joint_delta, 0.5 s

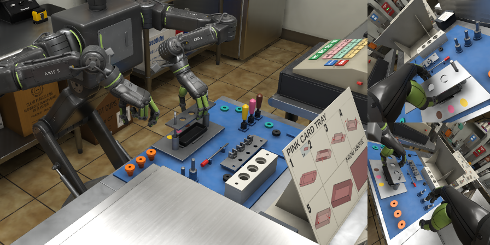R joints 113 74 -96 120 95 -64 13, 430 -252 219, 0 0 -100, 82 57 0, 55, tips 15 12 125, 24 82 125, 6 82 125, -10 40 66, -21 39 60. L joints 87 22 -87 119 51 -95 94, 432 4 122, 0 -2 -100, -100 1 0, 50, tips 15 -13 124, 23 -78 125, 6 -78 125, -10 -42 56, -22 -41 51. Torso joints 381. Base. Camera 1179 -1021 908, -51 67 -55, 79 61 0

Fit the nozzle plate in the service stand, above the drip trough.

R501500501500501499500500t500500500i500499500m500501500r500500500l500500500 L467501455496446531520485t503466491i499517496m499517496r500500500l500500500 T499 B500500500
